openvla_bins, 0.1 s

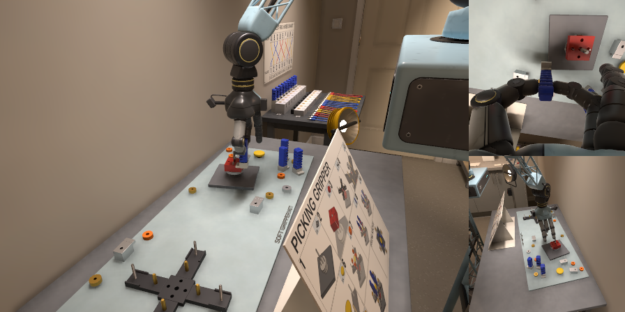R 28 -21 855, 2 90 43, 24 -43 87, 18, tips 0 -23 158, 30 99 175, 0 18 160, -30 95 176. Camera 505, -4 -90 -43

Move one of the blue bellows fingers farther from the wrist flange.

121 142 113 127 120 124 6 128 128 128 128 128 128 128 128 128 128 128 128
